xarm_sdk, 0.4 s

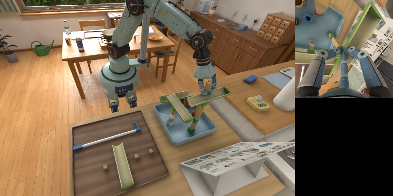R 562 296 311, 37 18 -91, 93 -9 36, 0, tips 0 -10 146, 6 4 146, -5 5 146. Base. Camera 938 -187 773, -65 29 -70, 37 93 5
arm.set_servo_cartesian([562.3, 296.0, 311.1, 158.5, -11.9, 88.8])
arm.set_gripper_position(1)
arm.move_thumb(0.0, -10.3, 146.1)
arm.move_index(5.9, 4.1, 145.8)
arm.move_middle(-4.5, 4.9, 145.7)
base.move(0.0, 0.0, 0.0)

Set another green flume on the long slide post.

arm.set_servo_cartesian([562.9, 295.7, 305.8, 158.6, -12.0, 88.7])
arm.set_gripper_position(57)
arm.move_thumb(0.0, 6.2, 136.0)
arm.move_index(-13.9, -7.6, 130.6)
arm.move_middle(13.5, -7.7, 131.2)
base.move(0.1, 0.0, 0.0)
